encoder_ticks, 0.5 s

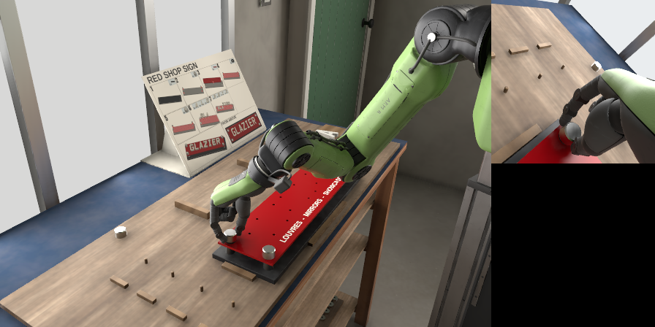R joints 1 28 123 -100 52, 440 -332 70, 0 0 -100, 69 -72 0, 0, tips 1 37 124, 28 59 124, 7 45 69, -10 42 62. Torso joints 739. Base. Camera 834 242 579, -53 -71 -45, -80 59 1
2064,2367,3452,910,2634,0,1,37,124,28,59,124,7,45,69,-10,42,62,739,0,0,2048

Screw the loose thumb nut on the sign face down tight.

2064,2366,3451,910,2634,0,14,45,122,21,51,121,7,45,69,-10,42,62,739,0,0,2048
